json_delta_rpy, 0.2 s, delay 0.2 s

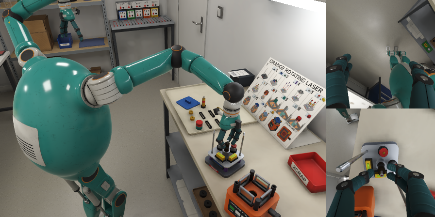R 243 -648 118, 3 -1 -100, 95 -32 3, 28, tips 0 -23 145, 12 22 147, -12 22 147. L 300 300 391, 0 0 -100, 0 -100 0, 126, tips 0 75 145, 12 -74 147, -12 -74 147. Base. Camera -486 -869 772, 67 49 -55, 57 -82 -3

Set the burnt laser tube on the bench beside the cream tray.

{"right": {"grip": 0.19, "thumb": {"thumb_x": 0.0, "thumb_y": 2.8, "thumb_z": -0.1}, "index": {"index_x": 0.0, "index_y": -4.4, "index_z": -0.1}, "middle": {"middle_x": 0.0, "middle_y": -2.9, "middle_z": 0.1}}}
